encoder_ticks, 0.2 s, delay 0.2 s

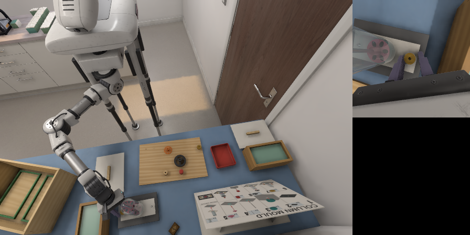R joints 47 93 -96 88 -93 59 16, 891 9 40, 38 20 -90, 45 -89 0, 32. Torso joints 664. Base. Camera 985 313 932, -55 4 -83, 15 99 -5
2584,3104,953,3047,985,2722,2227,32,664,0,0,2048

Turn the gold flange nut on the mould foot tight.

2587,3110,949,3073,971,2720,2259,31,664,0,0,2047
